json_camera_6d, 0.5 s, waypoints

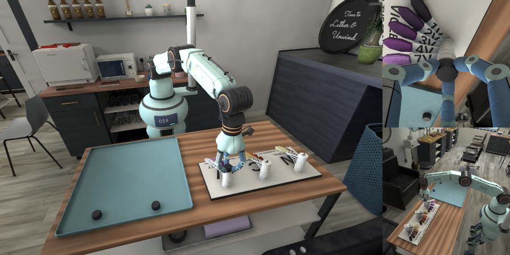R 129 137 637, 3 85 53, 4 53 -85, 21, tips 0 -18 145, 17 9 146, -14 12 145. Base. Camera 567, -3 -85 -53
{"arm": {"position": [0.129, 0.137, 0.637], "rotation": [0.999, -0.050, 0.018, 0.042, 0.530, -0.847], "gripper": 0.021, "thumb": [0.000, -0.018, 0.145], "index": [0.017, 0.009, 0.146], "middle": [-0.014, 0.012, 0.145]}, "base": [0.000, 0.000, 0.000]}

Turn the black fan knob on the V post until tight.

{"arm": {"position": [0.129, 0.139, 0.636], "rotation": [0.996, 0.019, -0.092, -0.088, 0.532, -0.842], "gripper": 0.006, "thumb": [0.000, 0.005, 0.132], "index": [-0.014, -0.003, 0.126], "middle": [0.012, -0.009, 0.125]}, "base": [0.000, 0.000, 0.000]}
